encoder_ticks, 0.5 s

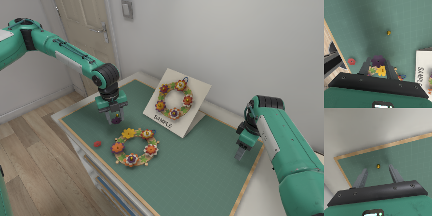R joints 83 32 -92 64 -93 82 -60, 744 -263 50, 0 0 -100, -100 -4 0, 64. L joints 94 46 -105 120 85 -78 -33, 483 182 76, 0 0 -100, 96 -29 0, 43. Torso joints 613. Base. Camera 266 -315 574, 53 54 -65, 72 -70 1
2996,2407,999,2773,993,2982,1369,64,3114,2571,848,3416,3020,1163,1676,43,613,0,0,2048

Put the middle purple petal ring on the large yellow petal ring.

2995,2408,998,2775,992,2981,1370,64,3087,2460,865,3364,3011,1165,1850,42,614,0,0,2048
